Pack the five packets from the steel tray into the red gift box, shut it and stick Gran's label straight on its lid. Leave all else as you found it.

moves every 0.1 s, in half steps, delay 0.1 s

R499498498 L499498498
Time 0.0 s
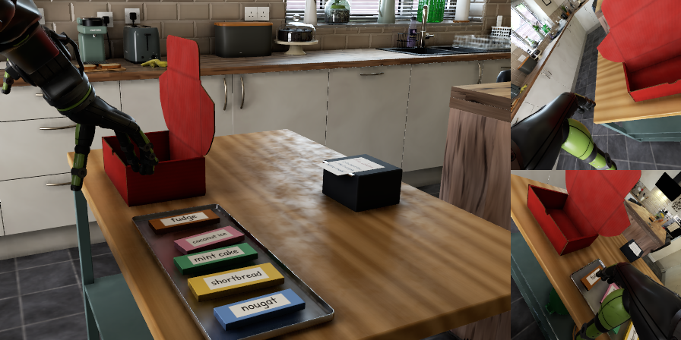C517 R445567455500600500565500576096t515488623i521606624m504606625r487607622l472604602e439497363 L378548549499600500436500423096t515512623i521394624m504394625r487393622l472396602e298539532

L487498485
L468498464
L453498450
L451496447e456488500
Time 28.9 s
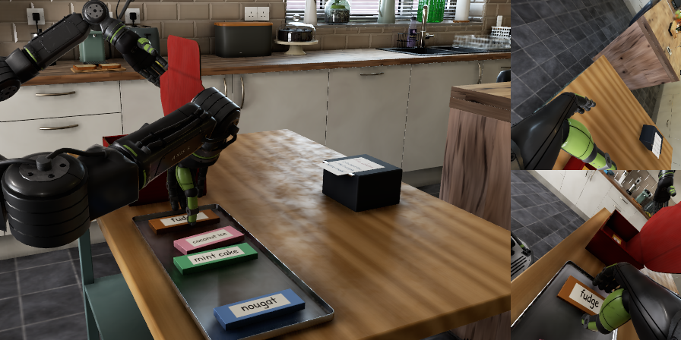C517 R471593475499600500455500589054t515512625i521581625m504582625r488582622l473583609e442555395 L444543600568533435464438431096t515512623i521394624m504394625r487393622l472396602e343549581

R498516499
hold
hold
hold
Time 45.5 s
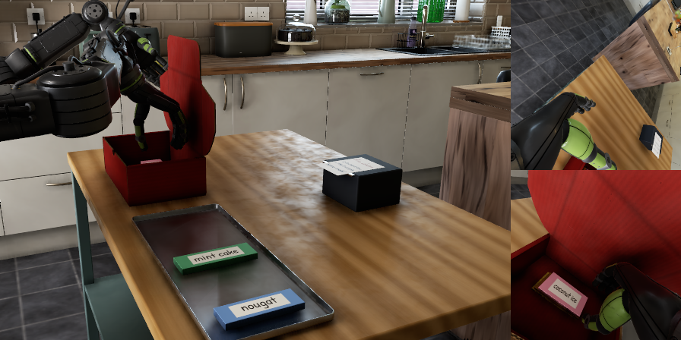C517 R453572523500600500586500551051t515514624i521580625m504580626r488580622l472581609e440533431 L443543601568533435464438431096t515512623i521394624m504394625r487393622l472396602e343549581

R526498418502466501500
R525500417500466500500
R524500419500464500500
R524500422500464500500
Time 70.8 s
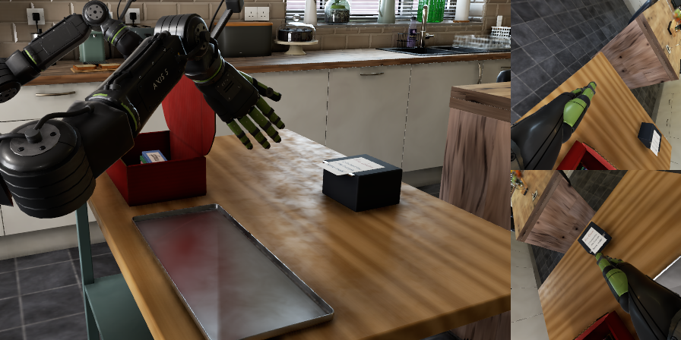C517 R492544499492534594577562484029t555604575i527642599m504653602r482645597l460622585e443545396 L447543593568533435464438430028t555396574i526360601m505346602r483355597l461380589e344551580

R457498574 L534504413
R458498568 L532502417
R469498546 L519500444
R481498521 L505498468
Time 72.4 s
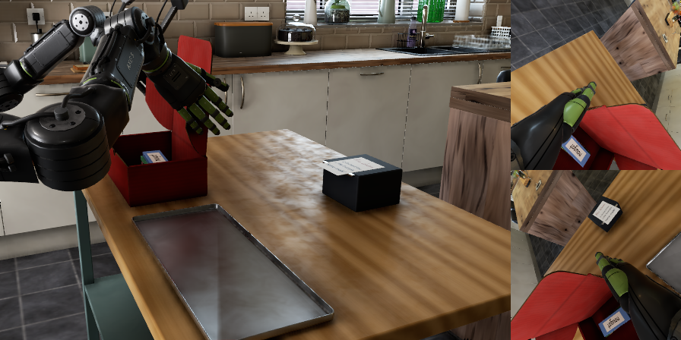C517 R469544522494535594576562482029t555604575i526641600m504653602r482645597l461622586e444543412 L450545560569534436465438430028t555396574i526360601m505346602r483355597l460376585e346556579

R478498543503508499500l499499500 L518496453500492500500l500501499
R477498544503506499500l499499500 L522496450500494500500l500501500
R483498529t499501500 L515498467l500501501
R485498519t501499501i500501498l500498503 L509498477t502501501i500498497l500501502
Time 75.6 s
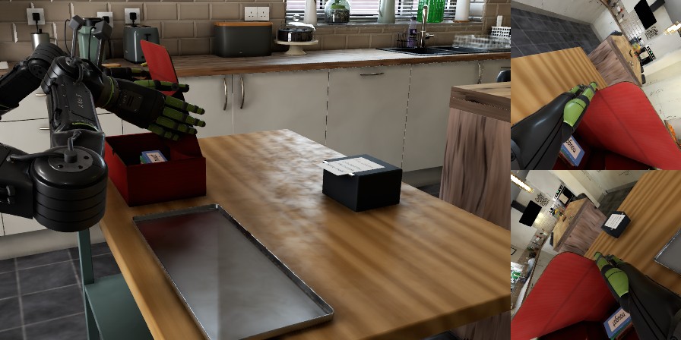C517 R452550523511517598593534484031t557602575i527643597m504653602r484644598l460622586e442560412 L440550545583516447454466418031t557397575i527357597m504346601r483356598l461378586e329569580

R458536497516490472500t496500503l499500500e468586484 L474534469515510470500r497506506
R462536494512486472500t496499504r497493508e467578474 L475536472516512472500t498502504
R466538492504482472500r497494507e468564463 L475538476519518479500
R469540489499476474500t495499504r497493508e471548453 L474538481522522485500t497502504
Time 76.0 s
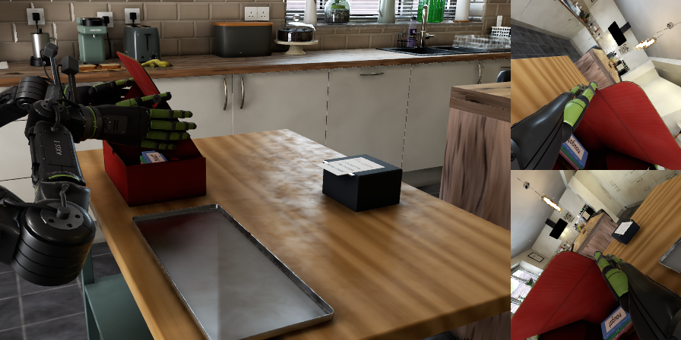C517 R445557519510504599599510490030t557603574i527643597m504653602r483645597l460623585e435580405 L433557542583504444445490417030t557397575i527357597m504346601r483356598l460377585e313579577

R474538489493472475500t495499504r497493507l500499501e477532448 L477536484525526489500t497502504r497506506
R476536489488472477500e486512448 L479534488526528494500
R482532487486472480500r497494506l501500500 L482530492527528497500
R487530486482470483500t495499505 L484528495528528500500t497501505
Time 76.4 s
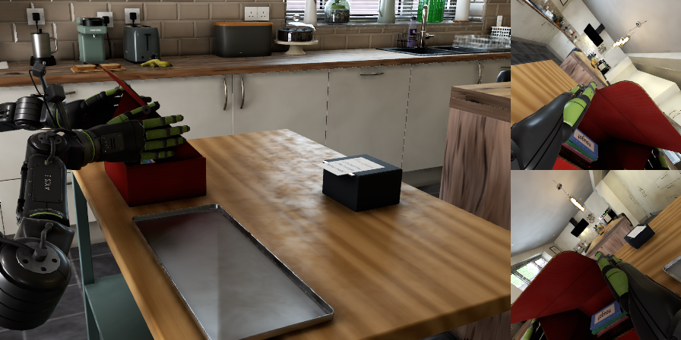C517 R441563515497509600599490504029t555604574i527643597m504653602r481644599l460622586e431583394 L427564542574509433433510427030t555397574i527357597m504346601r482356598l460377585e304574578

R490526485479470484500 L486524496528528504500
R494522487477472487500r499495505 L488518497526526508500
R497516489480478491500t497498504 L491514499522522510500t498502504
R499510490482482494500t499498503r501496504 L494508499518518508500t500503504r501504505
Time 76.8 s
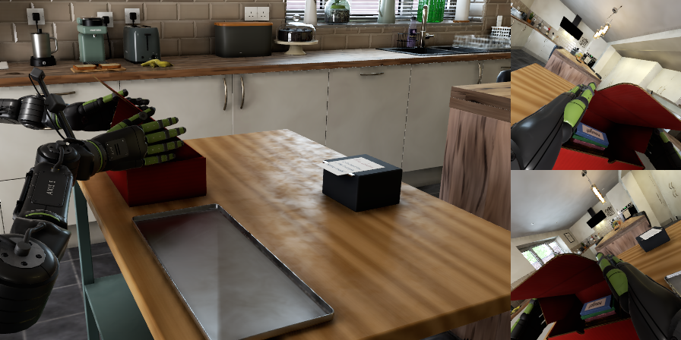C517 R439568511483524596595479522029t553604576i527643597m504653602r480643600l460622586e434573384 L423568543562523425422520441029t553396576i527357597m504346601r480357599l460377585e302560583

R498508492482482494500t500499502r502497503 L495508501516516509500
R499506495488486497500t498500502r502498502 L494506499512514507500t503502502r502502503
Rt499500501r502499501 Lt502502502
Rt500499500 L500504493t503502501r502502503
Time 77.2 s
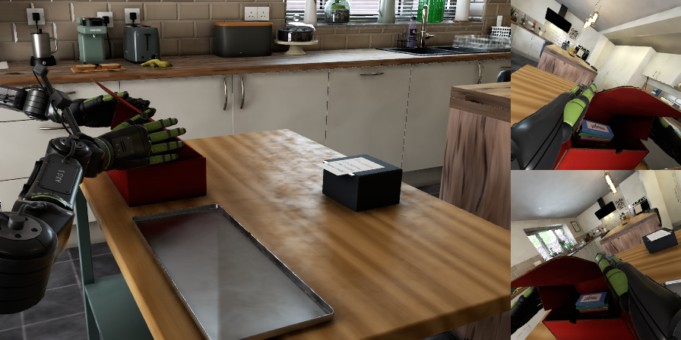C517 R440569508477532592593479531030t554603577i527643597m504653602r481642600l460622586e435567382 L422569545555532423417521449030t553397577i527357597m504346601r481358601l460377585e302550584

R497502501497496501500r502499500 Lt503501499r502502502
Rt501500499r502500500 Lr502501501
Rt502500499r502499501 Lt501500500
R500494500495494497500t503500499r501498502 L501496491503506502500t503501500r501501501
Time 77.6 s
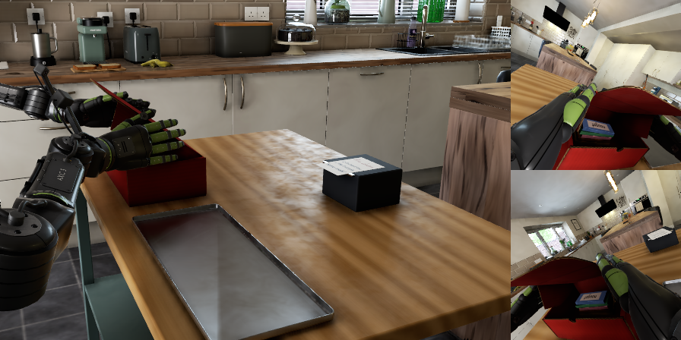C517 R440569509476533591592479532029t554603575i527643597m504653602r482643599l460622586e435566382 L422570545555533423416521449030t555397576i527357597m504346601r483357600l460377585e303550584

R505480499493492492500t502500499r501499502 L500494493506510506500t501500500r501501500
R508470498492488491500t501500500r501500501 L499492497508512509500t501500499r501501500
R508466498490488490500t499500500 L498492499510512510500r501500499
R510464494489490487500t499500500r500501499 L495490504510512510500
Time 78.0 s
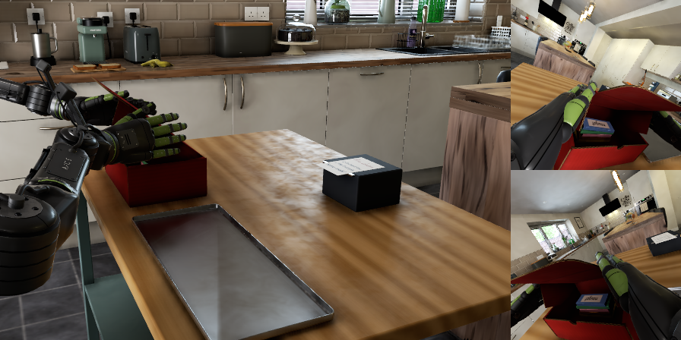C517 R441566509473537589590477537029t556604574i527643597m504653602r483643599l460622586e437560381 L421569545550537422414519453030t556397575i527357597m504346601r483357599l460377585e304543585

R510456494487486483500t500501500r500501498 L495490509514514512500r500499499
R509448496482482478500t501500500r499501498e508382502 L495488513516518516500e518444497
R500448500479480476500e501370510 L494490515519520515500t500501500e521450496
R491454504479480476500t498501500e493374517 L494492515519522515500t499500500r499499500
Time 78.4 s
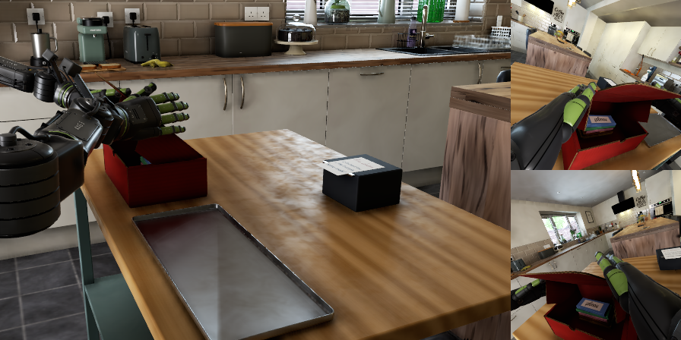C517 R443558508469550581582471549029t556604574i527643597m504653602r483644598l460622586e439542381 L420568547538547421408514464030t555396575i527357597m504346601r483356598l460377585e307532585

R479462509479480476500e484376523 L495490513518522513500t502501500
R473468510480480475500t501500500e474372533 L495490513518520513500t504501499
R468472512480480475500e461368544 L496492511516518512500
R463474511479480476500t499500500e443362555 L497492510516516509500
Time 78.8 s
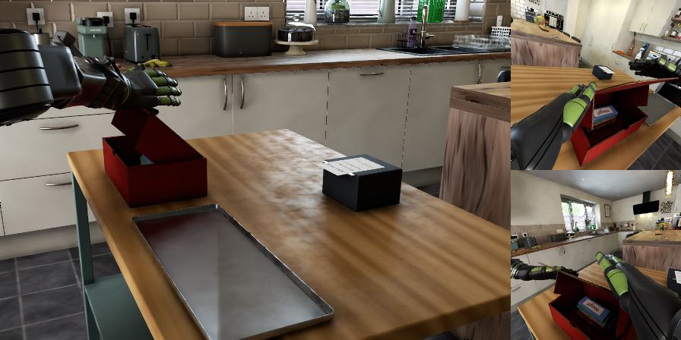C517 R439551510468567567568466565029t555604574i527643597m504653602r482644597l460622586e436515386 L419567551520561423402507481030t556397574i527357597m504346601r482355597l460377585e312523584

R461478512479480476500t497501500 L497494505512516507500t498499501
R460478514480480475500 L497494505510514506500
R457482514479480476500t499500500 L497494505510512506500t496499501
R453486514479482476500t502499500e398414580 L497494505510510506500t495499501
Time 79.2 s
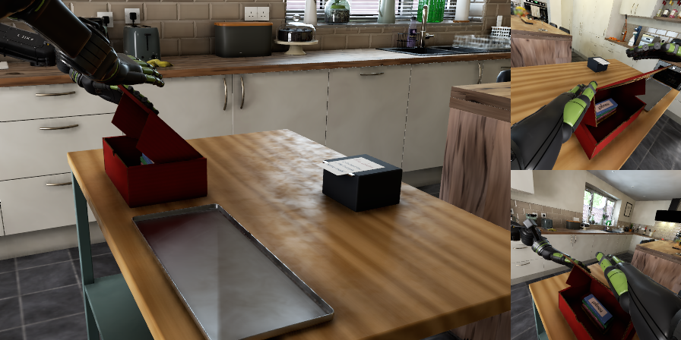C517 R432547512473581551551467580028t554605574i527643597m504653602r482644597l460622586e420486400 L418566553507568427400502492030t557397574i527357597m504346601r482355598l460377585e317519583

R450488515479482476500e417446563 L498496503507510504500
R451492513482482478500e431462552 L502498501506508501500t496500501
R470496508489488487500e457478535 L501498498t496499501
R488498500e486494513 Lt496499501
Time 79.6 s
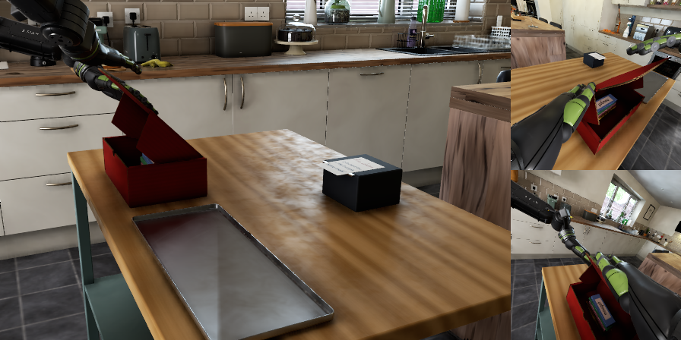C517 R421545516483592534532473591029t555604574i527643597m504653602r482644597l460622586e399471416 L417566555500573432400500500029t552396575i527357597m504346601r482355598l460377585e320516582

Re499500502
R500498496500500500500 Lt499500500
Lt501500500
hold
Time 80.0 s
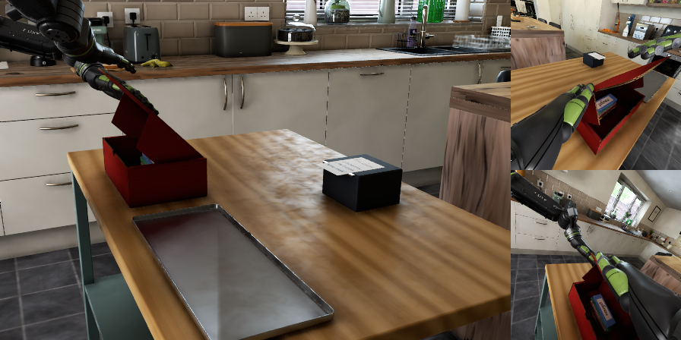C517 R421545516483593533531473591029t555604574i527643597m504653602r482644597l460622586e399470416 L417566555500573432400500500028t549395575i527357597m504346601r482355598l460377585e320516582

Lt503501499
Lt501501499
L500496496t502501499
L501496494
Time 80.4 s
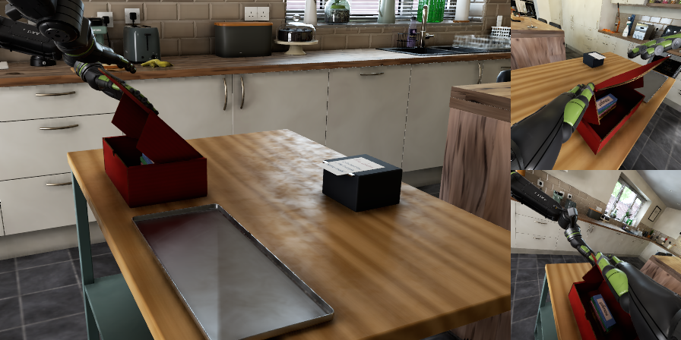C517 R420545516483593533531473591029t555604574i527643597m504653602r482644597l460622586e399470416 L417566555500573432400500500028t551395574i527357597m504346601r482355598l460377585e320516582

Lt503500500
Lt503501500
Lt501500500
hold
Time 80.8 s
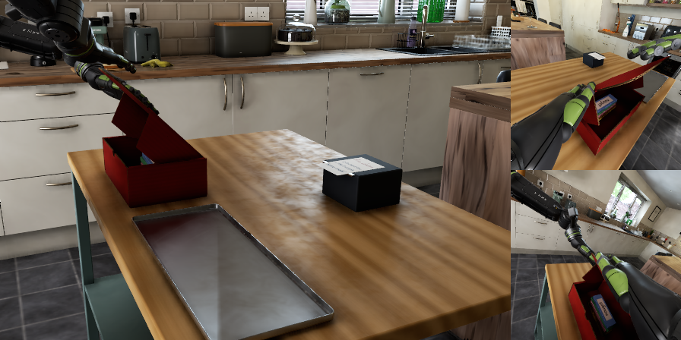C517 R420545516483593533531473591029t555604574i527643597m504653602r482644597l460622586e399470416 L417566554500573432400500500029t554396574i527357597m504346601r482355598l460377585e320516582

R500498496e510504494 L489498512506506497500t500501500
R505500491501498498500 L474498538514516487500e479524509
R505502491502498497500 L461500556521522480500t497500501e465540512
R501504494503498495500 L451508564522522478500t501500501e461544512
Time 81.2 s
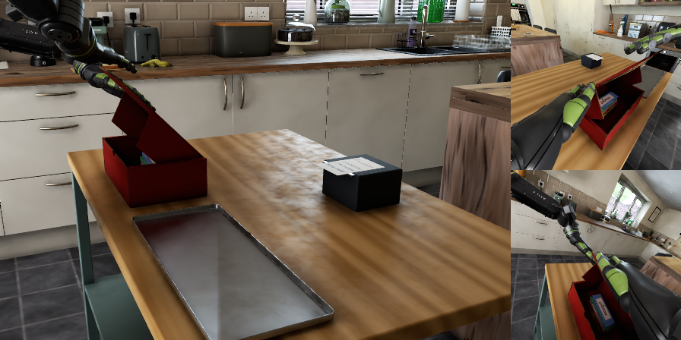C517 R421545515484593533530472591029t555604574i527643597m504653602r482644597l460622586e401472414 L413566562500579439401507510030t553396574i527356596m504346601r482355598l460377585e316521583

R499502497503500495500 L450514559522524478500t502500501e463540509
R499500497503500495500 L453518545522524478500e466536506
R502500497 L457524531522524478500t501500500e463540504
R502500497502500497500i501500500 L459528515522524478500
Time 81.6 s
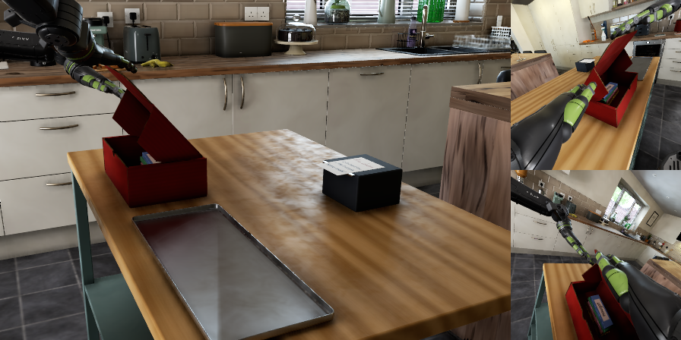C517 R422546515487593535529470591029t555604574i526643597m504653602r482644597l460622586e404473412 L403571573504588452407521529030t556396575i527357597m504346601r482355598l460377585e308529585

R501500498501500494500 L464530507522524478500t501500500
R499502497 L472532500522522478500t499500500
R499500497502500497500 L479532492522522478500
R499500497503500495500 L482534487524524479500t497499500
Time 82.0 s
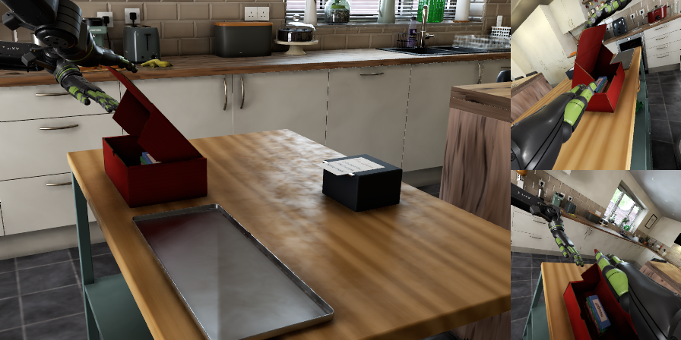C517 R422546515490593536528468590029t555604574i527644596m504653602r482644597l460622586e406474411 L397579574512593466417529548030t556397575i527357597m504346601r482355598l460377585e302534584

R501502498503500495500 L485536478524524479500t500500499
R501502498502500497500 L489538471522524478500t500499500
R499500497502500497500i499500501 L503532458517518482500
R499500497503500495500 L522522441
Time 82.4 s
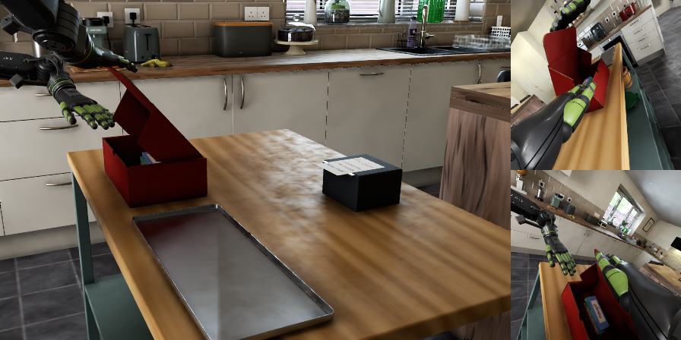C517 R422547516493592538527466590030t555604574i527644596m504653602r482644597l460622586e410476409 L396587569522595478431531566029t556396574i527357597m504346601r482355598l460377585e299537584

R499502497503498495500 L539512437
R499506497504498493500i500499500 L545510445
R492514493503500490500 L535516463
R484522491504500489500 L514532483
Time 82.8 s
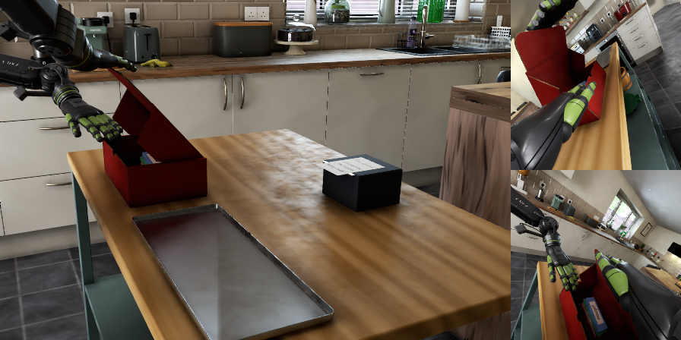C517 R422549515498592540525462589029t555604574i527643597m504653602r482644597l460622586e416481406 L404591558522595479432531566029t555396574i527357597m504346601r482355598l460377585e307536585

R477534487505500487500 L500532496l500499499
R472548484506500485500i501501498e564570486 L497524498r501503503
R476558486508500482500e561576498 Lr501504504e509496501
R483560490510500478500i501501497e557580510 Ll501504505
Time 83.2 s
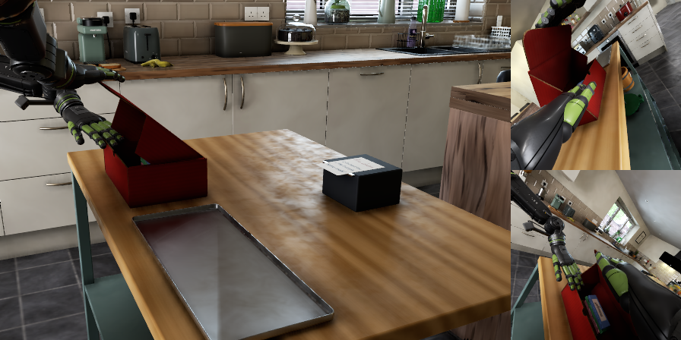C517 R417558513508589545520454587029t555604574i526643598m504653602r482644597l460622586e429495403 L405593558526594478432534566029t555396574i527357597m504346601r482353595l459373580e307537585

R490560494512500475500i501501497e552580518
R497562498513498473500i501499499e544578523 Lm500501501l501505506
R502562501512502472500i502500498 Lm501501501r500503503
R504562505513510473500i502500498 Ll501506507
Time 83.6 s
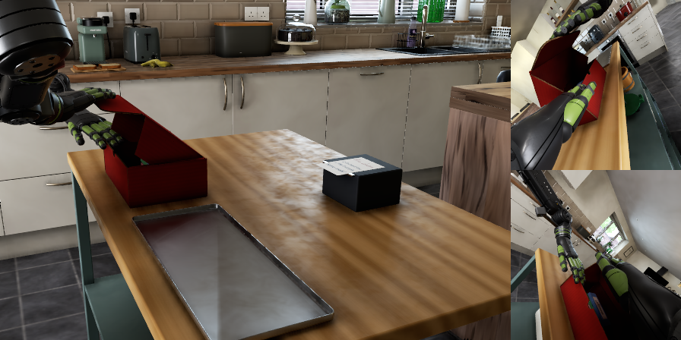C517 R417568513523582553512444582030t555604574i526644596m504653602r482644597l460622586e436508406 L405594558526594478432534566029t555396574i527357597m504346601r483354595l459373579e307537585

R508562509515514474500i503501497 Lr499503504l502507508
R514562512515514474500i503501497 Lr499501502l502507509
R517558514512514479500i503502495m500499501e511570553 Ll502508509
R518554513510514487500i502502495e503560548 Lr499503504l502508510
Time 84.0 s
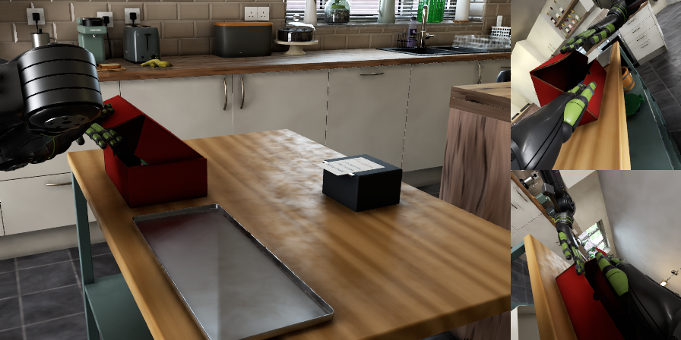C517 R420579516543568559508432573031t555604574i527645595m504655600r482646595l460624584e442526416 L405593558526594478433534566029t555396574i527357597m504347602r483354596l459374580e307537585

R518542501503512499500i500503496r501499502
R515528478495510513500i499501499 Lr499504505l502509511
R513514473490508522500i499500500m500498503r500497504l500498503
R510510483486504529500i499499501r499495506l499498503 Ll502510511
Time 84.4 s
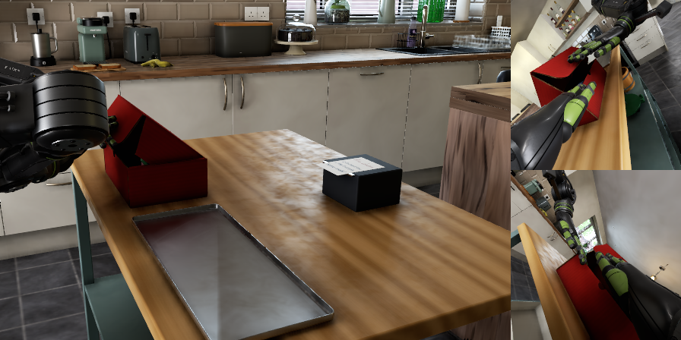C517 R422585514546569556516431571031t555604574i528646594m505654601r484648594l461624584e443534418 L405593558526594479433534566029t555396574i527357597m505347602r482354596l459375582e307537585

R509504496484502532500m500498503e497466482 Ll503511512
R511496502484502532500i499498502r498494507l499497503e495456485 Ll503512512
R511494502488502525500m500500499r497495506l500496504e495462488 Lr500503503l504512512
R509496501m500501499r497494507l500500499
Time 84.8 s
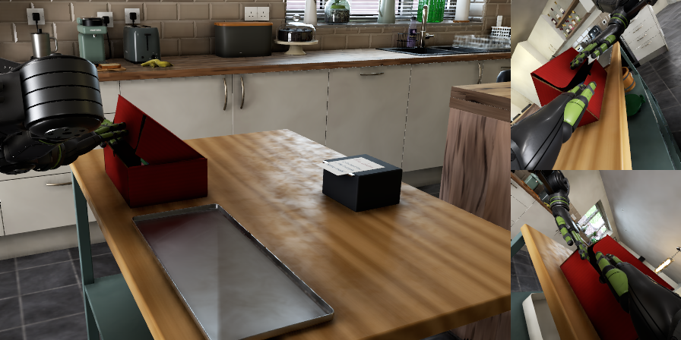C517 R422585513533580550527441576029t555604574i527644596m505652604r485647594l460621587e443529415 L405593558527594479433534566029t555396574i527357597m505347602r482355597l459377584e307537585

Rr496494507l500502497
Rm500501499r496495506 Lr500504504l504509509
Ll504509509
R505502499r495496504
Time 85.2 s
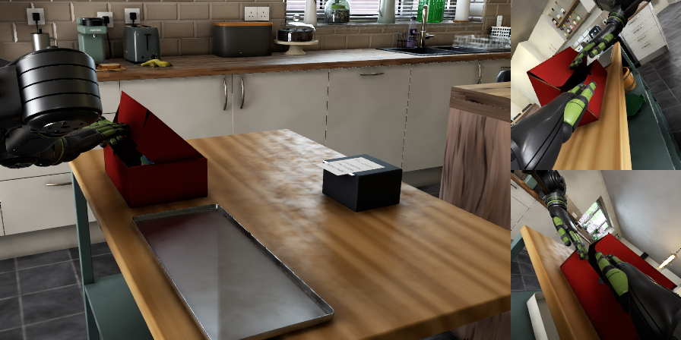C517 R423584513531581549529443577030t555604574i527644596m505653602r484645598l460622585e443527414 L405593558527594478433535565029t555396574i527357597m505347602r483355597l459378586e307537585

R499490495497502501500 Ll505508508
R487476490499502497500 Lr499503504
R485470489503502495500r497496503
R489472491504500493500r498497502
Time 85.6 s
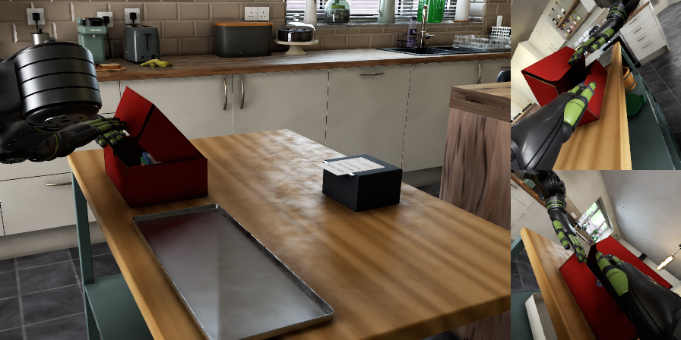C517 R420580512534580550528441576030t555604574i527644597m505653602r481642600l460622585e442525414 L405593558527594478432535565029t555396574i527357597m505347602r483355597l460378586e307537585

R494480494 L491502495
Rr499499500 L485486498501504510500l504507507
L469482505l505506506
Rr500499500 L451486518l503505505
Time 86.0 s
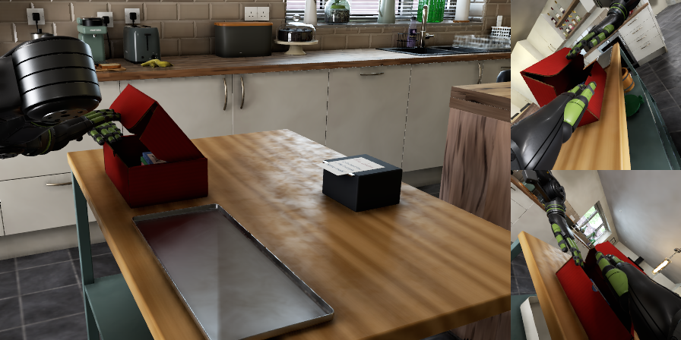C517 R420578511535579551526440575030t555604574i527644597m505654602r481641600l460622585e442523414 L403591558525594478432533566029t555396574i527357597m505347602r482357600l463383592e305536585

Rr500500501 L451486532r500502502l499497497
Rr500500501 L463484543r500502502l496493493
L475480550r500502502l496492492
Rr501501500 L482476547501500503500r500498497
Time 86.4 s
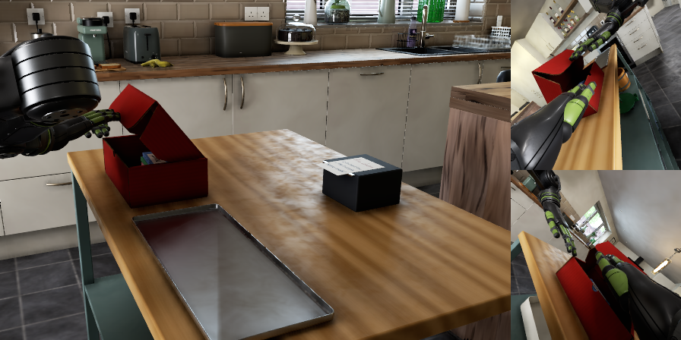C517 R419578511535579551526440575030t555604574i527644597m505654602r481642600l460622585e442523414 L394588566523595478432532566029t555396574i527357597m505347602r482358601l462380589e297538584

R501500498r501501499 L500470537498496508500r500497496l499498498
Rr501502498 L521462524493490517500
L535456516492486521500l500499499
Rr500501499 L536456514491486523500l500499498
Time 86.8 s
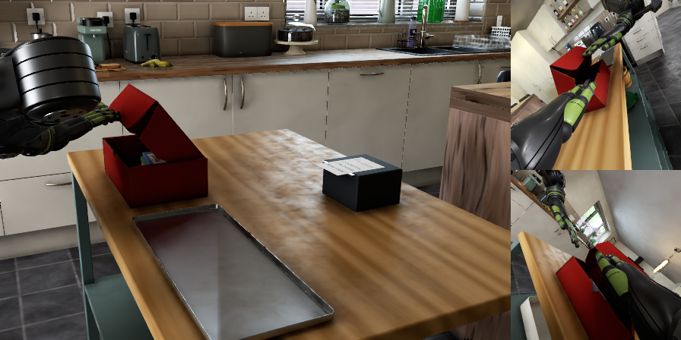C517 R420578511535579551526440575030t555604574i527644597m505654602r482645598l460622585e442523414 L395581574517596475427529562029t555396574i527357597m505347602r482356598l460377585e299536584

L535456516491486520500
L536458514491484520500e553464501
L553464501489482524500l500499499
L573470482489482526500
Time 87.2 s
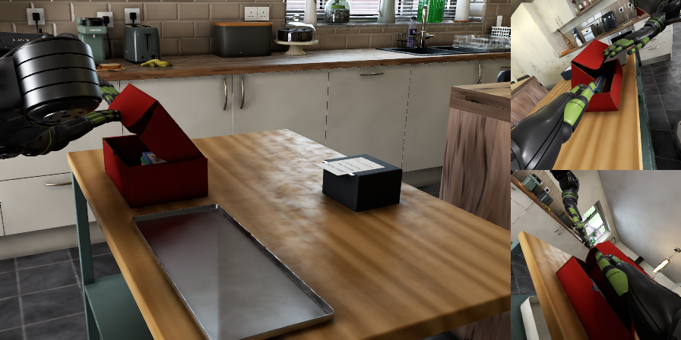C517 R420578511535579551526440575030t555604574i527644597m505654602r482646597l460622585e442523414 L403573577504595469416520551029t555396574i527357597m505347602r482356597l460378587e310530585

L586476471488482528500
L587476469489480526500l499498498
Rr500499501 L572490456490484522500
Rr499498502 L555508441493488517500
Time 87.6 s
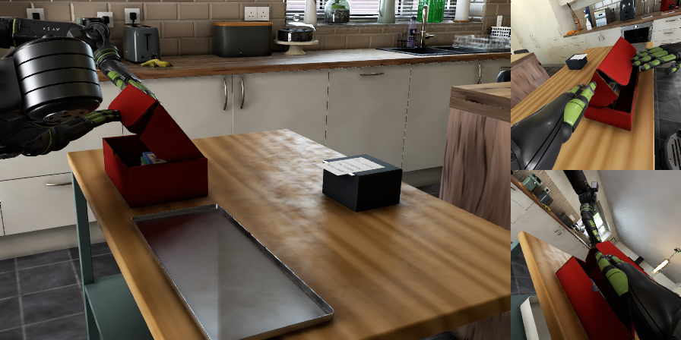C517 R420578511535579551526440575030t555604574i527644597m505654602r483646596l460622585e442523414 L422568570489591460407505537029t555396574i527357597m505347602r482355597l460376585e334521581

L545518434495490513500
L545520427496490511500
L546520425496492511500t501501500
L545522427495492513500
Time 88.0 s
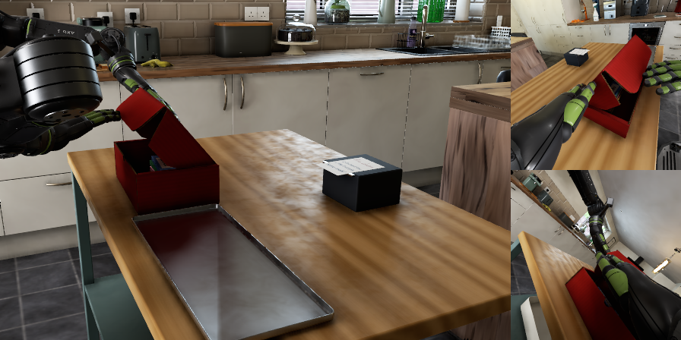C517 R419578511535579550526440575030t555604574i527644597m505654602r482645597l460622585e442523414 L431571557485588455405499530029t555396574i527355595m505347602r482355597l460377585e342520579

R501502498 L524526438496494511500
R501506498 L499528451498498511500t500500501m499500500
R501516498e499508509 L481528468i499502503
R503526499r499500500 L480528479502504504500t500500501i498506508m500502503
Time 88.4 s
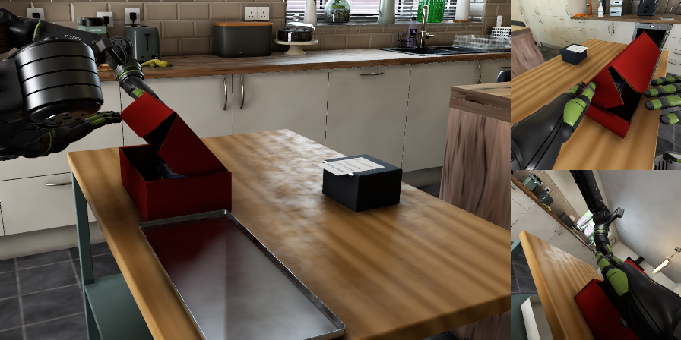C517 R419580511535579551526440576030t555604574i527644597m505654602r483644598l460622585e442524415 L435575546483585450403495525033t555396574i528351589m503343597r482355597l460377585e347520576

R506532501498502503500 L485522487t502501500i498508511m501503504
R509532501496502507500 Lt502501500
R514520504497500510500 Li497509512m502505506
R516510505495500513500r498501500 Lt500500499m503505507
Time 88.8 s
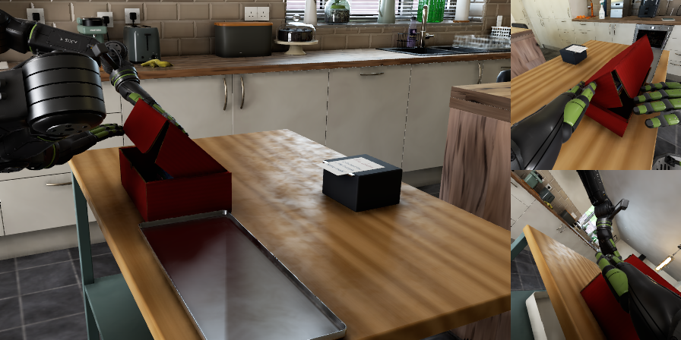C517 R421586512533581549528442576030t555604574i527644597m505654602r484644598l460622585e443528416 L435576546485585450403497524035t556396575i528351589m503343597r482355597l460377585e346521577

R512500503r497501500 L492512491504508509500t500499500i497510512m503506507
Rr497500500 Li497510512m503507508
Rr497500499 Lt499499500i497511513m504506507
Rr496500499 Lt500500499i496511513m504508509
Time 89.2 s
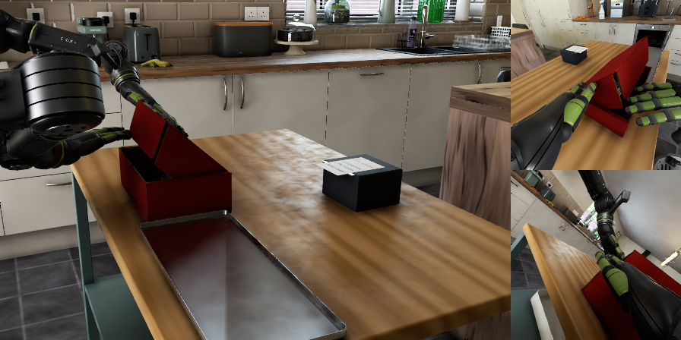C517 R422587513530583547530445578030t555604574i527644597m505654602r484644600l460622585e443528414 L435576546485585450403497524033t556396575i528352591m503344598r482355597l460376585e346520577

Lt501500500i496512514
Lt499500500i496514515m504508510
Rr495504495 Lt499500500i495515515m505509510l500499499
R513492477501502498500r495504494e499490478
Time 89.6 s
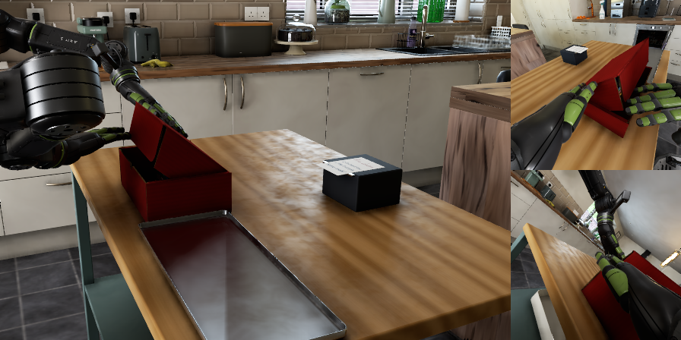C517 R422587513530583547530445578030t555604574i527644597m505654602r483641602l460622585e443528414 L435576546485585450403497524032t557397574i528355595m503345601r482355597l460376585e346520577

R534480441503506495500r496504494e499486430 Lt498499500m505507507
R538470434505506491500r496504494e497486417 Lt501500500i495512512m506506507
R525468461505504491500r495504494e495486453 Lt499499500m506507507
R510474490504502493500r495504493e497486485 L501506503504510509500t501500500i495512511
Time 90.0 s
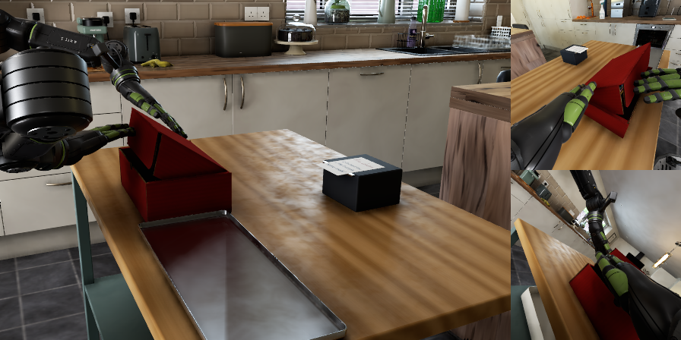C517 R428582503535580549529441576030t555604574i526644597m505654602r483644600l460622585e442526403 L435576546485586450403497524030t556396574i527357597m503346602r482355597l460376584e346520577

R504486500r495503493 L524490526503512506500t499500500m507509509
Rr495504493 L542474531504512505500t501500500m506506505
Rr496503493 L547462515t499500500i496507506m502501500
Rr498499499l500500501 L547462479i502494495m497494494
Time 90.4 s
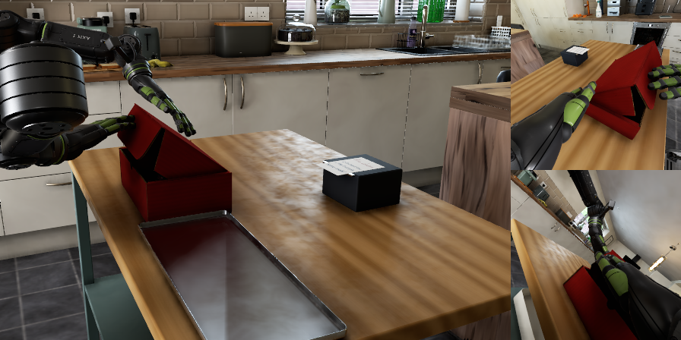C517 R429580503537578550528440575030t555604574i526644597m505654601r480649591l460623585e442524402 L441572551482586452404495528020t556396574i523368608m509354610r482355597l460376584e353522574

Rr499496502l500499501 L543478437i504491492m495493494
Rr500498502l500499501 L538492411i504491492m496495495
Rm499499501r501499503 L533502403500500500500i502494493
R498500499r501499503 L520514414m499499499
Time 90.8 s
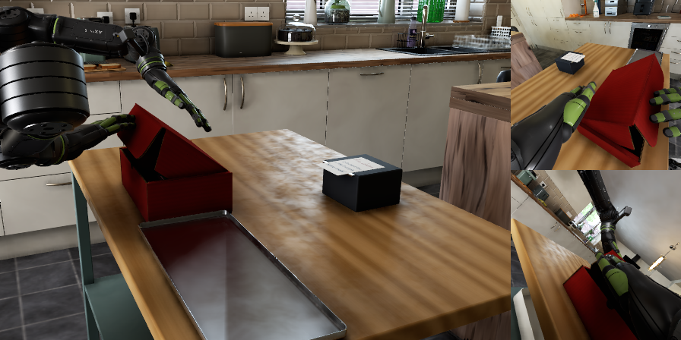C517 R429580503537578550528440575030t555604574i526644597m505654601r479648591l460623585e442524402 L451569537480586453405494529027t555396574i526359600m505348603r482355597l460376584e362519567

Rr502498504 L498528436e508492491
L480534458499500502500
Rr502497504 L471530474497500505500
Rr502497504 L477520487
